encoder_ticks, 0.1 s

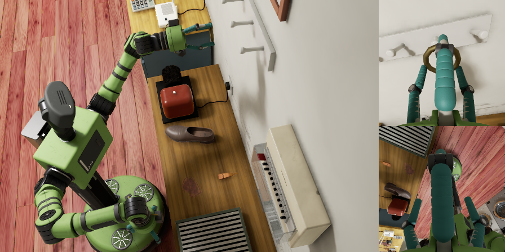R joints 137 30 -123 72 -51 98 -147, 507 -213 1248, 0 0 -100, 0 -100 0, 102. L joints 152 52 -98 88 -132 80 -113, 516 407 1615, 87 49 5, 46 -84 30, 66. Torso joints 769. Camera 851 -426 2498, -25 45 -86, 92 37 -8
3612,2390,654,2867,1468,3167,376,102,3775,2640,938,3048,544,2954,761,66,769

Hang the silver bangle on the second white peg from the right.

3611,2390,654,2867,1468,3167,376,102,3770,2640,937,3030,543,2939,751,57,770
